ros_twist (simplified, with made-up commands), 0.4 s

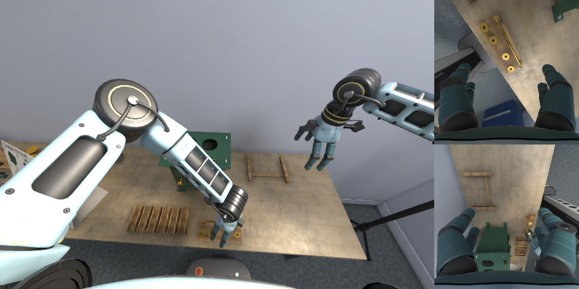R 455 -275 382, -1 3 -100, -100 -1 1, 101, tips 19 -59 131, 19 59 131, -19 59 131, -19 -59 131. L 274 -26 170, 1 0 -100, 87 -50 0, 112, tips 18 65 131, 19 -66 131, -19 -66 131, -19 66 131. Base. Camera 130 -1 782, 64 4 -77, 6 -100 0

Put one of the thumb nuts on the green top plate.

right_twist: {linear: {x: 0.000, y: 0.002, z: 0.000}, angular: {x: 0.00, y: 0.00, z: 0.00}}
right_gripper: {position: 0.102}
right_thumb: {thumb_x: 0.000, thumb_y: 0.000, thumb_z: 0.000}
right_index: {index_x: 0.000, index_y: 0.000, index_z: 0.000}
right_middle: {middle_x: 0.000, middle_y: 0.000, middle_z: 0.000}
right_ring: {ring_x: 0.000, ring_y: 0.000, ring_z: 0.000}
left_twist: {linear: {x: 0.000, y: 0.001, z: 0.000}, angular: {x: 0.00, y: 0.00, z: 0.00}}
left_gripper: {position: 0.112}
left_thumb: {thumb_x: 0.000, thumb_y: 0.000, thumb_z: 0.000}
left_index: {index_x: 0.000, index_y: 0.000, index_z: 0.000}
left_middle: {middle_x: 0.000, middle_y: 0.000, middle_z: 0.000}
left_ring: {ring_x: 0.000, ring_y: 0.000, ring_z: 0.000}
cmd_vel: {linear: {x: -0.046, y: -0.155}, angular: {z: -0.006}}
